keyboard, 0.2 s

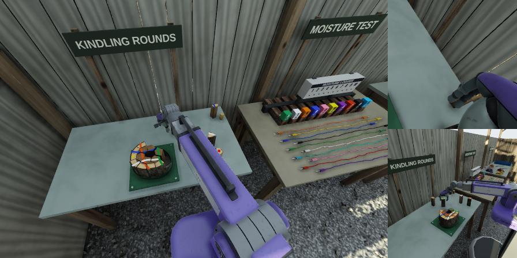R -178 710 610, 4 100 0, -61 2 79, 57, tips 15 12 122, 24 84 123, 6 84 123, -9 31 78, -18 32 70. Base. Head -12 50. Camera 874, 0 77 64, 100 0 0

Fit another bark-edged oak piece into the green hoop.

> d21 f1 w34 q7 j1
